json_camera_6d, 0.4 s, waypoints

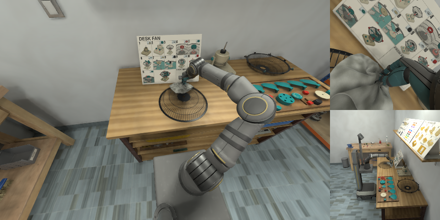R 129 -178 745, 0 61 79, -14 -78 61, 0, tips 16 40 103, 19 49 107, 4 36 102. Base. Head -9 53. Camera 533, 0 -61 -79
{"arm": {"position": [0.129, -0.178, 0.745], "rotation": [-0.990, 0.112, -0.089, -0.143, -0.781, 0.608], "gripper": 0.000, "thumb": [0.016, 0.040, 0.103], "index": [0.019, 0.049, 0.107], "middle": [0.004, 0.036, 0.102]}, "base": [0.000, 0.000, 0.000], "head": [-0.148, 0.919]}

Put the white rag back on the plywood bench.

{"arm": {"position": [0.063, -0.170, 0.739], "rotation": [-0.989, 0.118, -0.090, -0.148, -0.786, 0.600], "gripper": 0.000, "thumb": [0.019, 0.073, 0.080], "index": [0.015, 0.016, 0.089], "middle": [0.004, 0.030, 0.098]}, "base": [0.000, -0.001, 0.001], "head": [-0.156, 0.911]}
